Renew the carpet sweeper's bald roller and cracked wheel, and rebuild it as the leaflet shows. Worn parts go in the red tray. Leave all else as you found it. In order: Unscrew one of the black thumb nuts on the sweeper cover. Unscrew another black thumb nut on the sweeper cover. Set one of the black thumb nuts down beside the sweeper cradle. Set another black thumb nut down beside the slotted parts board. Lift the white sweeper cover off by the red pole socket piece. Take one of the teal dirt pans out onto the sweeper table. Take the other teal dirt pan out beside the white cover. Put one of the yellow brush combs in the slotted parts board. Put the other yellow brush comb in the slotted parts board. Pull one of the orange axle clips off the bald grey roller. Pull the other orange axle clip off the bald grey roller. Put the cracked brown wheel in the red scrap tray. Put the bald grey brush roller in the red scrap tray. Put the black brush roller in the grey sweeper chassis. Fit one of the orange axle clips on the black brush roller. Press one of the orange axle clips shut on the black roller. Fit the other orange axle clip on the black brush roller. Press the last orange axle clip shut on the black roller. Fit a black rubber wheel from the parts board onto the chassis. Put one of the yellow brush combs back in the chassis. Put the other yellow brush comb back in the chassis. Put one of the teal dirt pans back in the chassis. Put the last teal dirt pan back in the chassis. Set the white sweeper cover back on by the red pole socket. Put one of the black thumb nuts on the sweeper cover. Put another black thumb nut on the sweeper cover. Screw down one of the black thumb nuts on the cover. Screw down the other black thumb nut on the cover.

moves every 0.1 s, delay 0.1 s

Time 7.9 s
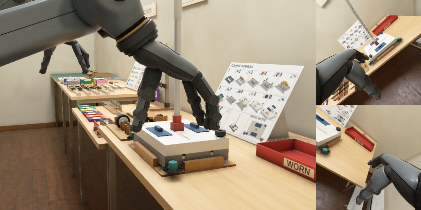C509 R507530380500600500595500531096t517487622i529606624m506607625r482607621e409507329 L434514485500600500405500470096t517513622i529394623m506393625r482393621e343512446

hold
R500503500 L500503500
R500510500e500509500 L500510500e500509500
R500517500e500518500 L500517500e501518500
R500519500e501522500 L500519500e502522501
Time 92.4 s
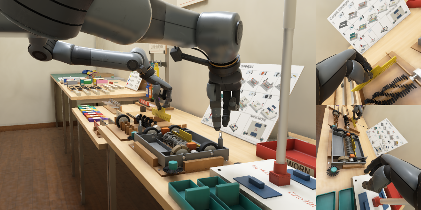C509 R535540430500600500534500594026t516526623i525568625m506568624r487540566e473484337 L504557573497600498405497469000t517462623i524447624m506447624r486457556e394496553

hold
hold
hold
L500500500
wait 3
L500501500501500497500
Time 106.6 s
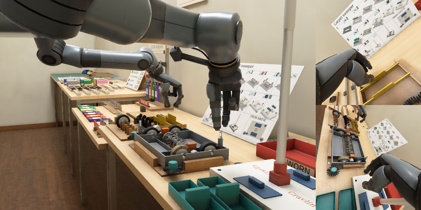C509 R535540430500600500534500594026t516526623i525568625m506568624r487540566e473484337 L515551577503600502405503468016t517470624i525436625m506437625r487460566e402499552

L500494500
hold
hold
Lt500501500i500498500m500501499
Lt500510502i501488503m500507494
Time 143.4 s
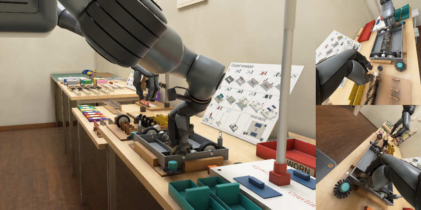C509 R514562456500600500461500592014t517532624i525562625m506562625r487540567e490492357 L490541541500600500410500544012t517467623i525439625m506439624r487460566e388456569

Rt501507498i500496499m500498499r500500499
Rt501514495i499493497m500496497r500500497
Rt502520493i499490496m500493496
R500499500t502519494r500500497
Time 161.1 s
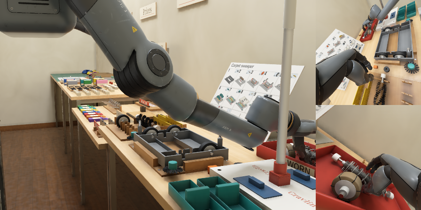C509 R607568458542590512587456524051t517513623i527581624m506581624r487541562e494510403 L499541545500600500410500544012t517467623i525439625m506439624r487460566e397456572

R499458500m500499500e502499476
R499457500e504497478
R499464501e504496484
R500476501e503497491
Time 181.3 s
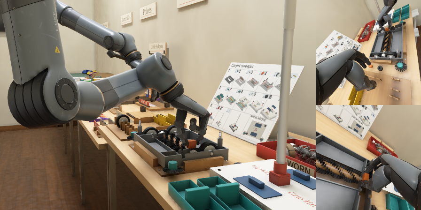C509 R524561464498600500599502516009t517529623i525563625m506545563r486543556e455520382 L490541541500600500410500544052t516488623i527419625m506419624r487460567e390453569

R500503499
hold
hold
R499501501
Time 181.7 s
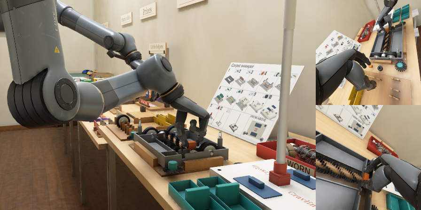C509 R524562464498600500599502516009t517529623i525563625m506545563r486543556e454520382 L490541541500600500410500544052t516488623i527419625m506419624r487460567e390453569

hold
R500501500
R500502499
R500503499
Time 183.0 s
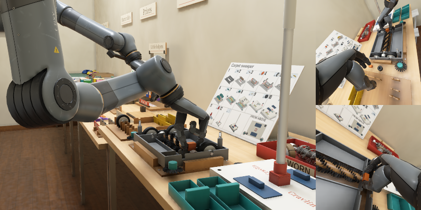C509 R523563464498600500599502516012t516526624i525565625m506545563r486543556e454520381 L490541541500600500410500544052t516488623i527419625m506419624r487460567e390453569

R501486501t500499500i500503500m500500501
R506486502500499500500m500499505r500499505
R511491504500498499500t501500500m500500506r500497506
R513496505500497499500m500500506r500498507
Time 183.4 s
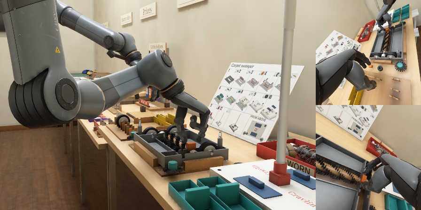C509 R525558464499600500599501517015t516525624i525568625m506544566r487542559e456520383 L490540541500600500410500544052t516488623i527419625m506419624r487460567e390453569

R512501504m500500506r500499505 L500500500
R508505502500499499500r500500504
R502507500m500499504
R499508500
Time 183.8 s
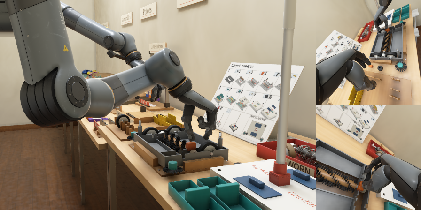C509 R529558466500600500598500520015t517525624i525568625m506544573r487540565e459520384 L490541542500600500410500544052t516488623i527419625m506419624r487460567e390453569

R499510499t500499500e502499497
R500514499
R500516498
R500516498
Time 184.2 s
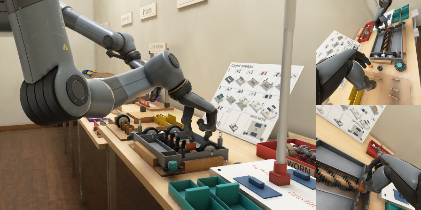C509 R529559466500600501598500520014t516525623i525568625m506544575r487540566e459519383 L489540541500600500410500544052t516488623i527419625m506419624r487460567e390453569

Rt501498501
hold
Rt501497502
hold
Rt502497502 Lt500502501i500496501m500505499
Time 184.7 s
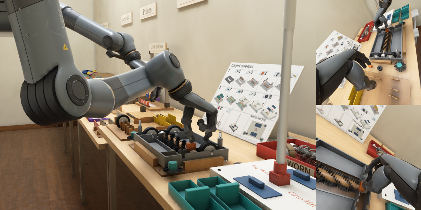C509 R529559466500600501598500520014t516525623i525568625m506544575r487540566e460519384 L489540541500600500410500544052t516488623i527419625m506419624r487460567e390453569

Lt500510501i501488501m500517490
Lt501518500i502481500m500531473
Rt502496502 Lt501521498i502481498m500530459
Lt500516498i501487498m500519466
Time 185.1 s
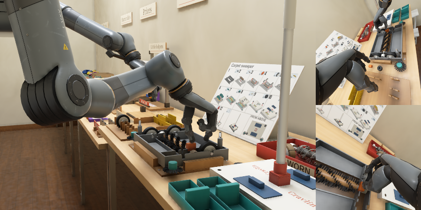C509 R529559466500600501598500520014t516525624i525568625m506544575r487540566e460519384 L489540541500600500410500544063t517504624i528401625m506450598r487460567e390453569

Lt500509498
Rt503496501 Lt500503499m500502493
Lm500500495
R499514497 L503501500500499500500t501497501i500503501m500500496
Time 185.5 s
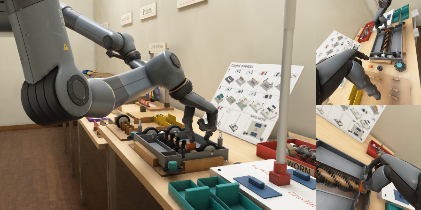C509 R529559466500600501598500520015t516525624i525568625m506544575r487540566e460519384 L489540541500600500410500544071t517513622i529394624m506456578r487460567e390453569

R499502497t503495501 L508503500500494500500t500492502i499508501
R499486497 L514505499500488500500t500487502i499511501
R501468496500498499500t501495500 L518505498500483500500t500487501i499512500
R501459490500494499500t498501499 L518504497500480500500i499512500
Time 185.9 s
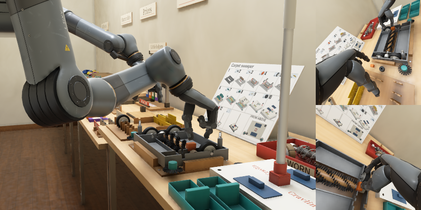C509 R529553465499600500598501521019t519520625i525568625m506544575r487540566e460519383 L495542541499600500404500529054t517502624i528406625m506456575r487460567e390461569

R502470481500486499500t498503499 L518504496500480499500i499512500
R504485474500477500500t498503499 L518505496501480499500i499512500
R506494469500473501500e507483453 L519506496501479500500t500498498i499512500
R506496467500473501500e508478451 L520506496501479500500t500492499i499510500
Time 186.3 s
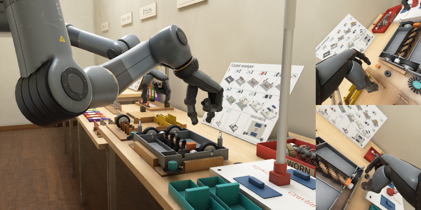C509 R531544455500600500587500549016t517523624i525568625m506544575r487540566e462515369 L502544539500600499400500498041t517496624i526421625m506456575r487460567e393478564

R505496466500473500500 L520506497500480500500t500490500i500505500
R505495467500473500500 L519506497500480499500t500489500i500503500
R505495467500472501500 L517507497501480499500t500490500
R505496468500473501500 L516508497501480500500t500501500i500504500m500500499
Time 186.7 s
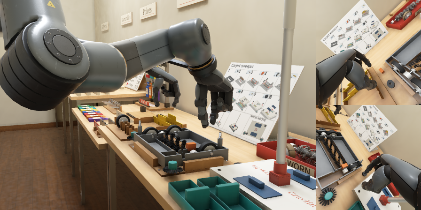C509 R533542442500600499564500577016t517524623i525568625m506544575r487540566e465506354 L510547538500600499404500472027t517486624i526427625m506456575r487460567e398488559

R505496471500475501500 L515509497500480500500t500497500i500508499m500500498r500500498
R504497475500479501500 L513512497500481500500i500499500m500500499r500500501
R502498486501488500500 L511516498501488500500t500496500i500501500r500500501
R500500496 L509521499501495500500t499497500i500496501m500500501r500500501
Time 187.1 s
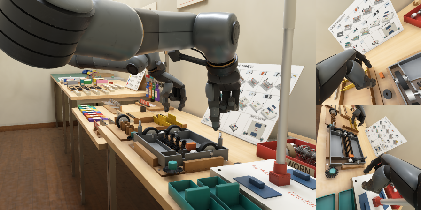C509 R535540430500600500534500594016t517524623i525568625m506544575r487540566e470490340 L517552537500600500416500445022t517482624i526430625m506456574r487460567e408501550

L505524500500498500500i500498500
L503525500e503505495
L501522499t500499500e502503496
L500517500
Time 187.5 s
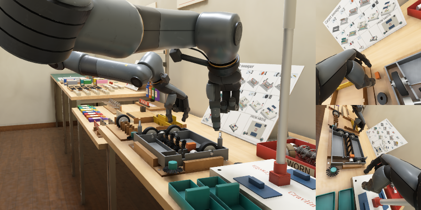C509 R535541430500600500534500594016t517524623i525568625m506544575r487540566e470490340 L518562537500600500417500444021t516480624i526428625m506456575r487460567e410503547

R500500499 L499510500
L500505500
hold
L500501500
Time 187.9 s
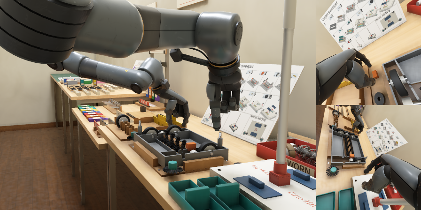C509 R535540430500600500534500594016t517524623i525568625m506544575r487540566e470490340 L518565537500600500417500444021t517480624i526428625m506456575r487460567e410504546

hold
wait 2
L500506501500498500500
L501513501500497500500
L501515501
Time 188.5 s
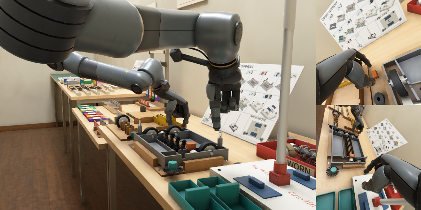C509 R535540430500600500534500594016t517524623i525568625m506544575r487540566e470490340 L518567537500600500418500442021t517480624i526428625m506456575r487460567e411505545

L501513500500499500500t500497500i500503500
L500510500t500494500i499505500
L500506500
L499504500t500495500i499505500
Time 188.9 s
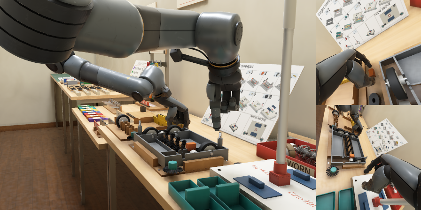C509 R535541430500600500534500594016t517524623i525568625m506544575r487540566e470490340 L519573537500600500419500441016t517476624i525431625m506456575r487460567e411506543

Lt500495500i499505500
L500501500i499505500
Lt500499500i500501500
Lt501496499i500504499m500500499r500500499
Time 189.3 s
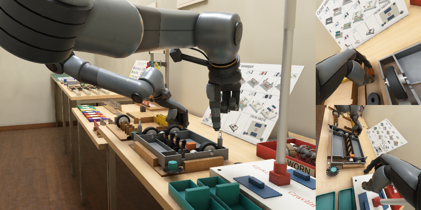C509 R535541430500600500534500594016t517524623i525568625m506544575r487540566e470490340 L518573537500600500419500441010t516472624i525436625m506456575r487460567e411506543

Lt501492498i499507498m500500497r500500497
L500499500t501489497i499511497
L500492500t501489497i499511496m500500497r500500497
L500483500t502488497i499513496m500500497r500500497
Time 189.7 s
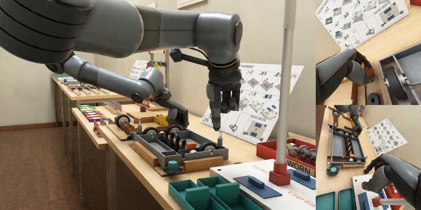C509 R535541430500600500534500594016t517524623i525568625m506544575r487540566e470490340 L518573537500600500419500441008t516471623i525436625m506456572r487460564e411506543

L500473500m500500497r500500497
L499466500t503488497i499512496m500500497r500500497e498491512
L498457498m500500497r500500497e499489513
L497453493e499490511
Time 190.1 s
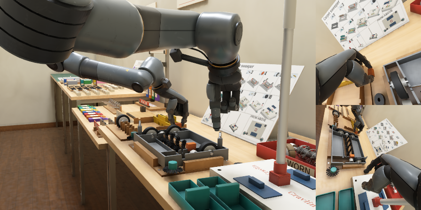C509 R535541430500600500534500594016t517524623i525568625m506544575r487540566e470490340 L518560537500600500419500441008t515471623i525437625m506456568r487460561e410503547

L490466477500502500500m500500497r500499497
L482484460500503500500
L479495452500504501500
L479500452500504501500t504488497m500499498r500499499
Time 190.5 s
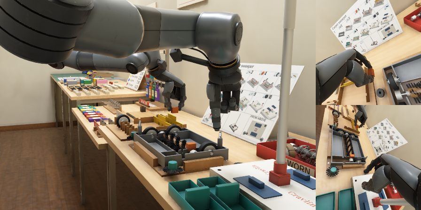C509 R535541430500600500534500594016t517524623i525568625m506544575r487540566e470490340 L513548525501600500417500444008t515471623i525437625m506456565r487459557e408504546

L483511463
L489519475500501500500
L495523487499501500500
L498522496e498502498
